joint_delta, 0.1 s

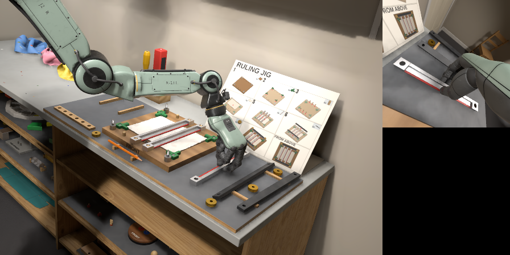R joints 30 27 64 -28 -77 66, 585 -377 794, 1 10 -99, -4 -99 -10, 10, tips 18 39 149, 30 67 149, 8 68 150, -14 51 68. Torso joints 697. Base. Camera -349 -937 1406, 72 55 -42, 65 -75 12

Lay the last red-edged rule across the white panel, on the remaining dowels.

R500500505500496497490t503521493i499494498m499491496r500500500 B500500500
